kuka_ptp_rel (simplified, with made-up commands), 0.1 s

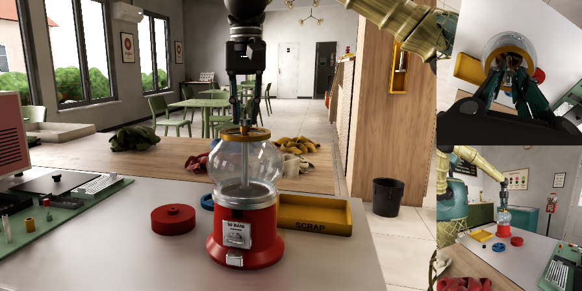R joints 133 32 46 107 -59 -67 -16, 711 -136 317, 1 -1 -100, 94 -33 1, 23. Torso joints 684. Base. Camera 903 513 415, -19 -95 -24, -98 20 -2

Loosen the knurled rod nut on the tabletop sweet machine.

PTP_REL {A1 -1.03, A2 0.72, A3 1.62, A4 -0.13, A5 -0.88, A6 -1.37, A7 -11.00}
GRIP(11.7)
SET_torso({t1 -1.4})
